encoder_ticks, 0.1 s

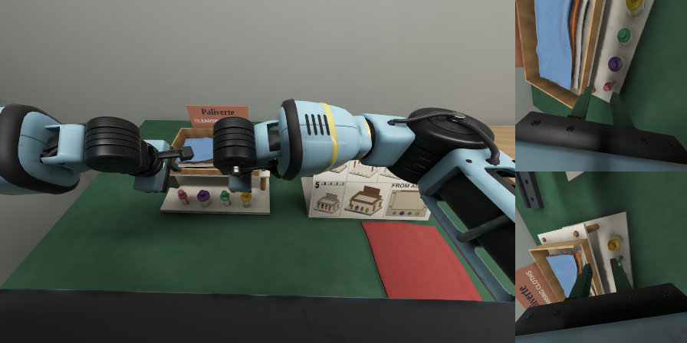R joints 110 7 -90 104 -117 92 5, 470 44 1007, 45 0 -89, -89 -1 -45, 34. L joints 120 57 -102 130 66 -77 -14, 465 238 1007, 45 1 -89, -89 0 -45, 35. Torso joints 457. Base. Camera 161 2 1371, 67 1 -74, 2 -100 0
3304,2133,1021,3227,722,3099,2108,34,3418,2702,891,3525,2801,1171,1891,35,457,0,0,2048

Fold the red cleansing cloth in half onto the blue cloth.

3284,2182,1031,3305,767,3116,2132,38,3414,2664,885,3559,2840,1145,1952,35,456,0,0,2048
